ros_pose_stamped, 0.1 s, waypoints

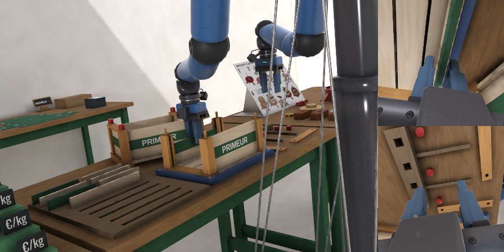R 418 -438 168, 0 0 -100, -100 -2 0, 46. L 473 -47 69, 0 0 -100, 100 1 0, 22. Base. Camera -489 939 383, 69 -70 -19, -72 -68 -13
right_pose: {position: {x: 0.4181, y: -0.4383, z: 0.1684}, orientation: {x: -0.715, y: 0.699, z: 0.001, w: 0.001}}
right_gripper: {position: 0.0460}
left_pose: {position: {x: 0.4732, y: -0.0474, z: 0.0686}, orientation: {x: 0.702, y: 0.712, z: 0.002, w: 0.001}}
left_gripper: {position: 0.0224}
base: {forward: 0.0000, left: 0.0000, turn_left: 0.000}

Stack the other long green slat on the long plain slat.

right_pose: {position: {x: 0.4174, y: -0.4382, z: 0.1693}, orientation: {x: -0.717, y: 0.697, z: 0.001, w: 0.002}}
left_pose: {position: {x: 0.4739, y: -0.0480, z: 0.0692}, orientation: {x: 0.702, y: 0.712, z: 0.001, w: 0.001}}
left_gripper: {position: 0.0337}
base: {forward: 0.0000, left: -0.0002, turn_left: 0.000}
